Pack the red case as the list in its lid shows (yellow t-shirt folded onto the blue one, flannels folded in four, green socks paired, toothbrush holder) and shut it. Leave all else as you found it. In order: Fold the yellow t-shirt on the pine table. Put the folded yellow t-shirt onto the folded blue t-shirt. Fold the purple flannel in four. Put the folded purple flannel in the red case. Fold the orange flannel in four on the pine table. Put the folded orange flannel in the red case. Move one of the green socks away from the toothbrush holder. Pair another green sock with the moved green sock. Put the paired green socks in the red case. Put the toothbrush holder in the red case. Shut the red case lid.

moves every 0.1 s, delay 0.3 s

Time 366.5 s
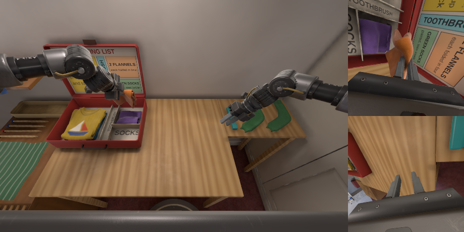C551 R564644357450586499586550502029e632563310 L434623390500579561500439579010e381550320 E500552

L501520508506500500500
L500512504
L499504501
hold
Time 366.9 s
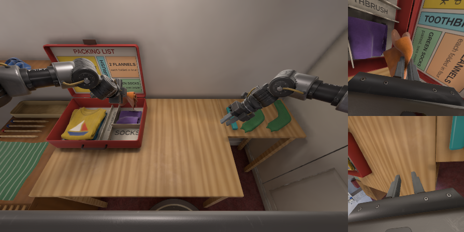C551 R564644357450586499586550502029e633563310 L434632395500574567500433574010e382558320 E500552

hold
hold
hold
hold
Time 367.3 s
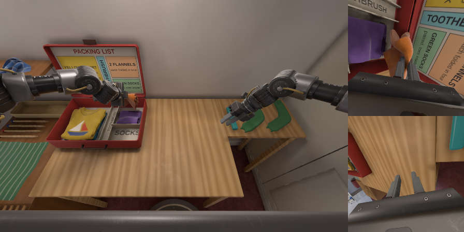C551 R564644357450586499586550502029e633563310 L433634395500573568500432573010e381559320 E500552

hold
hold
hold
hold
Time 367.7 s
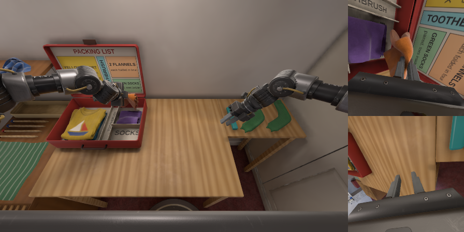C551 R564644357450586499586550502029e633563309 L433634395500573568500432573010e381559320 E500552

hold
hold
hold
hold
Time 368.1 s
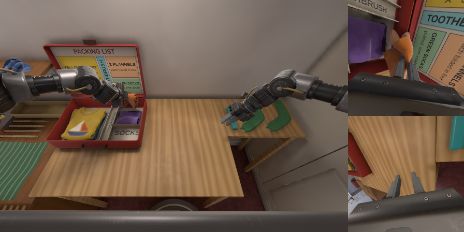C551 R564644357450586499586550502029e633563309 L433634395500573568500432573010e381559320 E500552

L500500501
L501502505501500499500
L502505508
L502506509502501500500
L501506509
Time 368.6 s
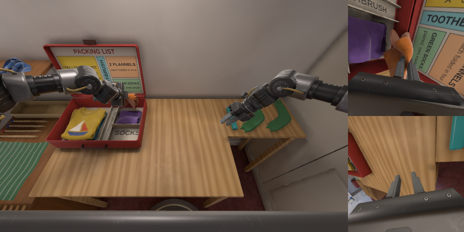C551 R564644357450586499586550502029e633563310 L434634396500573568500432573010e381559320 E500552

L501505507
L501505504
L501506502501500499500
L500507502502500500500
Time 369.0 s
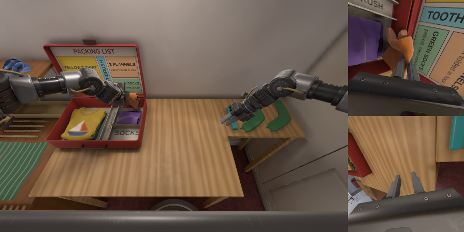C551 R564644357450586499586550502029e633563309 L434637400500572569500431572010e383562321 E500552

L499506502502500500500
L500506500502500500500
L500505497
L500505493e498499499
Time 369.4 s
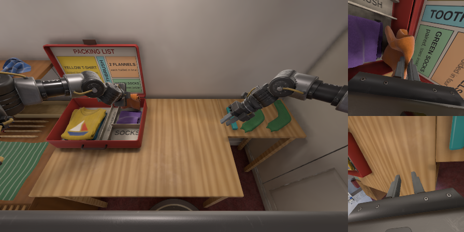C551 R564644357450586499586550502029e633563310 L434639401501571570500430571010e383564321 E500552

L500504489501500500500e495500497
L500503485502500500500e493501495
L500504482e492503494
L500504483
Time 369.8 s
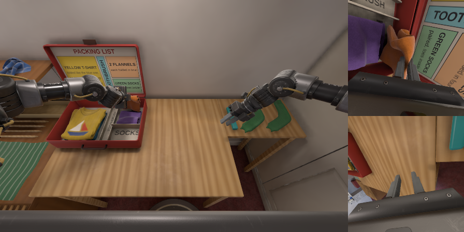C551 R564644357450586499586550502029e633563309 L434641398501570571500429570010e383564320 E500552

L500506484
L500508485501500500500
L500509485
L500510485502500500500
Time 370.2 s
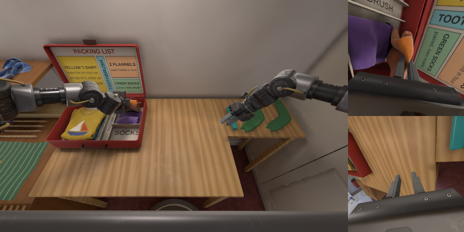C551 R564644357450586499586550502029e633563310 L434644391501569572500428569010e380566318 E500552

L500510487
L500511489
L500511492
L500510494501500500500
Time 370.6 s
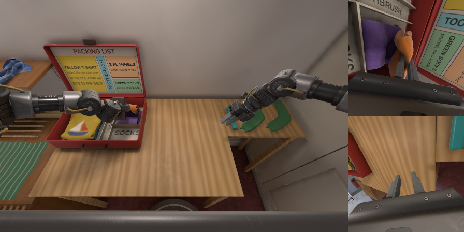C551 R564644357450586499586550502029e633563310 L434648385501568573500427568010e377569315 E500552

L500509495
L500509495502500500500
L500509496
L500509498
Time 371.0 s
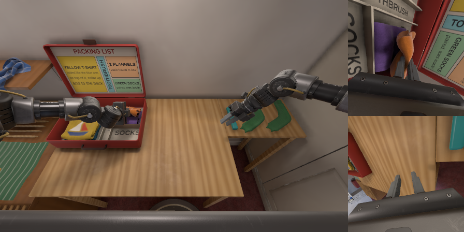C551 R564644357450586499586550502029e633563309 L434652382500568573500427568010e377572314 E500552

L500508500501500500500
L500507502502500500500
L500506504
L500506506502500500500
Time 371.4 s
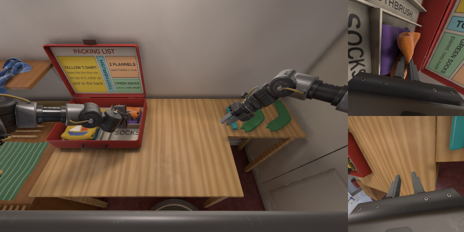C551 R564644357450586499586550502029e633563310 L434656381500567574500426567010e377575313 E500552

L501506508502500500500e506502504
L501506509503500499500
L501503506
L499502501500500500500
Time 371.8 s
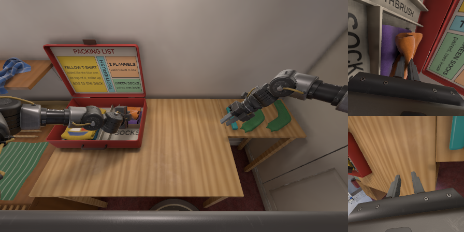C551 R564644357450586499586550502029e633563310 L434659384500565576500424565010e379576314 E500552

hold
hold
hold
L500500498
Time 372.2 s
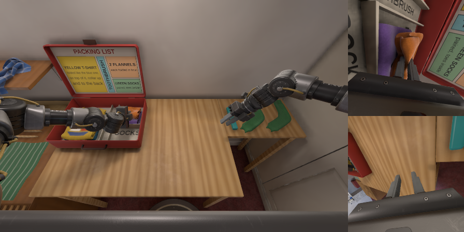C551 R564645357450586499586550502029e633563310 L434660385501564577500423564010e379577315 E500552

L500500495
L500501495
L500500497501500500510
L500499499500500500505
L500498501500500500514
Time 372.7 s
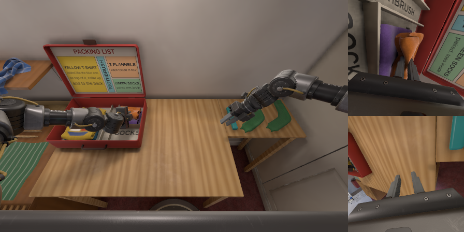C551 R564645357450586499586550502029e632563310 L434660384501564577500423564010e379577314 E500552

L500497502
L500498502500500500516
L500497502
L500497502
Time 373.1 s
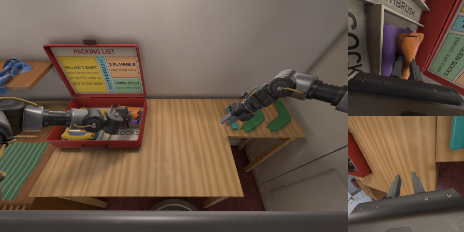C551 R564645357450586499586550502029e632563310 L434659384501564577500423564023e379577314 E500552

hold
hold
L500499498
L500497495
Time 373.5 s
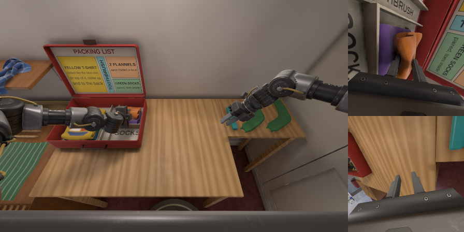C551 R564645357450586499586550502029e633563310 L434658384501564577500423564032e379576314 E500552

L500494491
L500492488
L500490486
L500488487
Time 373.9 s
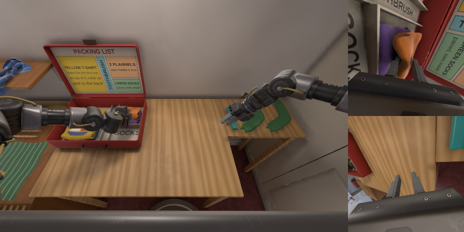C551 R564645357450586499586550502029e633563309 L434658383501564577500423564032e377576313 E500552

L500487490e495492498
L500487493
L501487497497502502500
L501485499493504504500
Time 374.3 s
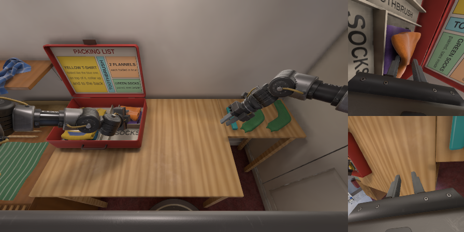C551 R564645357450586499586550502029e633563310 L434653378501564577500423564032e375574312 E500552

L500483501490505505500
L500481501490504505500
L499480502490504505500
L499479503490504505500
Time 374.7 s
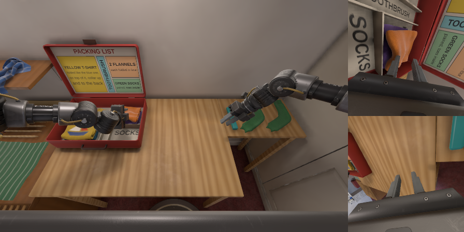C551 R564644357450586499586550502029e633563310 L435647376501569573505427569032e375568313 E500552

L499486502
L500495501497500502500
hold
hold
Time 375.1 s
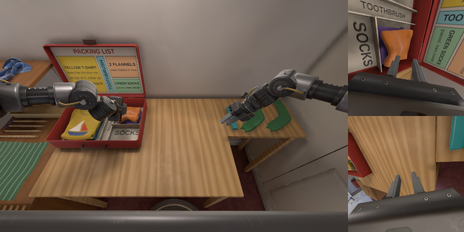C551 R564644357450586499586550502029e633563310 L434639377501578563514438577032e378559317 E500552

L500505502494499499500
L500509504488498498500
L500511506485497498500e516493511
L500512506484496499500
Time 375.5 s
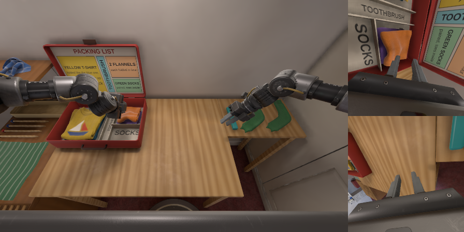C551 R564644357450586499586550502029e633563310 L434639377499579561514440578032e379559318 E500552

L500511505484496499500
L500511504484496499497
L499511503484496499497
L500512503485497499500
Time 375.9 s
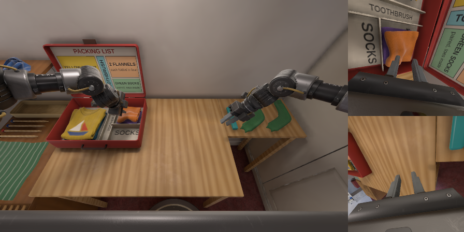C551 R564644357450586499586550502029e633563309 L434643380499590543509458590032e386557323 E500552

L500512502485497498500
L500512501486497498500
L500511500491497499500
L500512500
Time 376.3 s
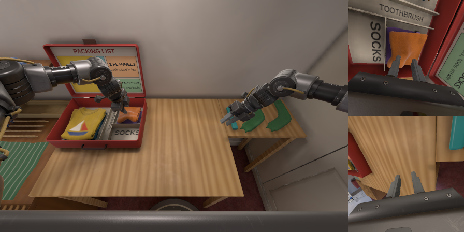C551 R564644357450586499586550502029e633563310 L434648381499598521504479598029e395558328 E500552

L499514499
L500514499
L500513499
L500513499
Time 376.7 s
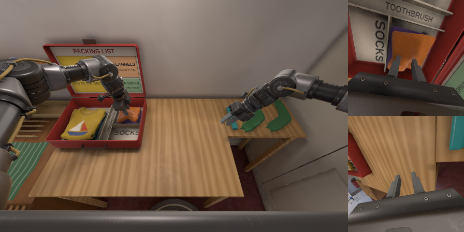C551 R564644357450586499586550502029e632563309 L434653381500599510500490599029e400562330 E500552

L500512499
L500510500500500500503
L500508499
L500507499500500500505
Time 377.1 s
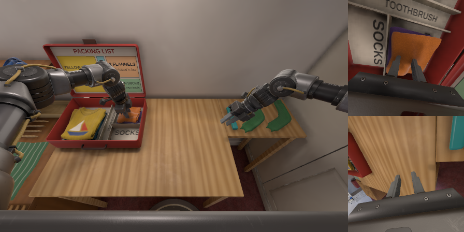C551 R564644357450586499586550502029e633563309 L434659381500599511500489599029e401565330 E500552

L500507499
L500506499
L500505499
hold
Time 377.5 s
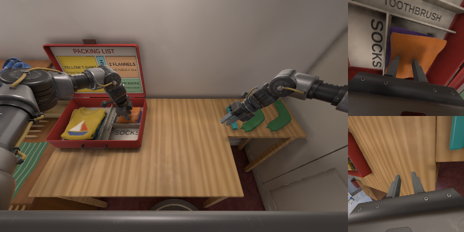C551 R564644357450586499586550502029e633563310 L434662381500599510500490599034e401567330 E500552

L500503499
hold
hold
hold
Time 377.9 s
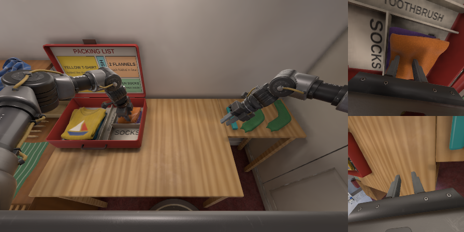C551 R564644357450586499586550502029e633563310 L434664381500599510500490599034e401568330 E500552

L500493500
L499486500
L499482499
L500481499
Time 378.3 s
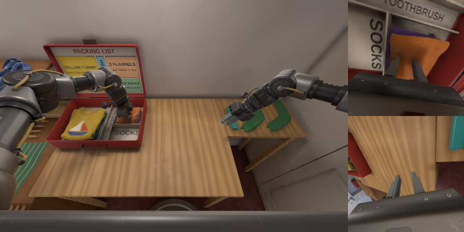C551 R564644357450586499586550502029e633563310 L434663380500599510500490599034e401567329 E500552

L500481499e498485502
L500482499
L500483498
L500484498500501500500
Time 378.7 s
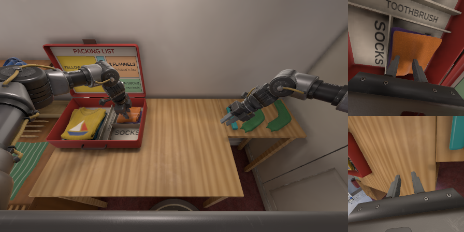C551 R564644357450586499586550502029e633563310 L434655380500599510500490599034e399562329 E500552

L501485497500505501500
L503485496501509502500
L505485493502512502500
L507486491502512501500
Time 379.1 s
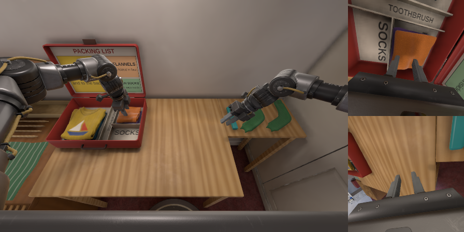C551 R564644357450586499586550502029e633562309 L434649379500599511503489599034e398557329 E500552

L509486490501512501500
L509488490501511501500
L506492493501507501500
hold
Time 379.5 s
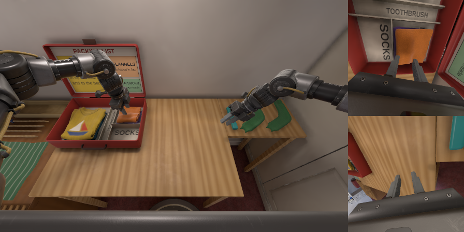C551 R564644357450586499586550502029e633562310 L437643376500599513520487597034e395553328 E500552

hold
hold
R505500500498507498503 L500498496500506500503
R511500501496514496500 L501496491500513499504
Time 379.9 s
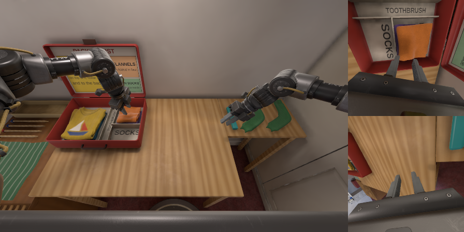C551 R564644357450586499586550502029e633563310 L439640374500599514526486596034e395552328 E500552

R514500501495517495500 L501495488501515499500
R514500501495517495500 L501495488501515499500
R513500502494518494500 L500495488501515499500
R513501502495518494500 L501495489501515499500
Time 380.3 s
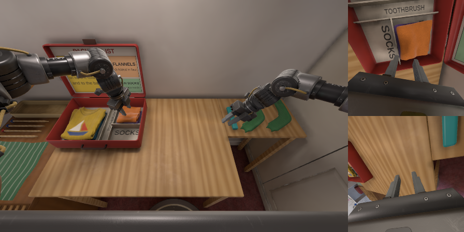C551 R567644357454589502588546486032e634562308 L439639371503599515539486591038e392551326 E500552

R513501502495517495500 L501496489501515499500
R513501502495517495504 L501496488500515499503
R513501502495517495500 L501495488500515499500
R512501502495517495505 L501495489501515498505e489494493
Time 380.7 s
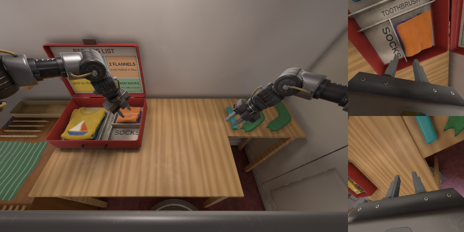C551 R573644358462592506584538461032e635562307 L439637366507599515558484580038e387549324 E500552

R512502502495518495500 L500496489501515498500
R511502502495518495500 L500496488501514499500
R511502501495517494500 L501496488500514499500
R511501503495517494500 L502494489501515499500
